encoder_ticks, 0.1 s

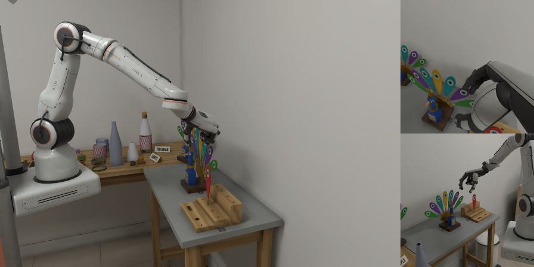R joints 52 14 111 -99 -61 128, 545 -287 280, 23 46 -86, 95 -28 10, 65, tips 21 23 177, 34 109 178, 9 109 178, -14 58 93, -31 55 85. Torso joints 542. Base. Camera -216 -1137 578, 66 72 -23, 74 -67 0
2644,2212,3308,926,1352,3504,65,21,23,177,34,109,178,9,109,178,-14,58,93,-31,55,85,542,0,0,2048

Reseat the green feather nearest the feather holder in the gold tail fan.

2643,2220,3300,924,1350,3506,62,22,27,177,34,109,178,9,107,178,-14,57,93,-30,56,84,542,0,0,2048
